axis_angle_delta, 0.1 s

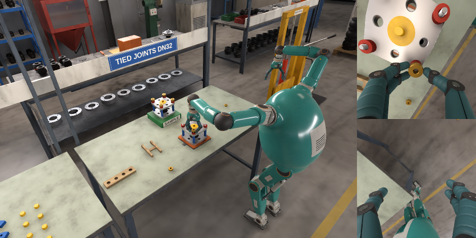R 366 -412 221, 0 0 -100, -66 -75 1, 121, tips 0 -70 145, 12 68 146, -12 68 147. L 375 484 141, 1 0 -100, -93 -36 -1, 25, tips 0 21 145, 12 -22 147, -12 -20 146. Base. Camera -564 1326 1111, 65 -50 -57, -63 -77 -5

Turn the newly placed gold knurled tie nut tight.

right position: 0.0 0.0 0.0; gripper: 12.0; thumb: 0.0 0.0 0.0; index: 0.0 -0.1 0.0; middle: 0.0 0.0 0.0
left position: 0.1 -0.1 0.0; rotation: -0.02 -0.01 1.00 29.0; gripper: 3.2; thumb: 0.0 0.3 0.0; index: 0.0 -0.3 0.0; middle: 0.0 -0.3 0.0
base: 0.0 0.0 0.0
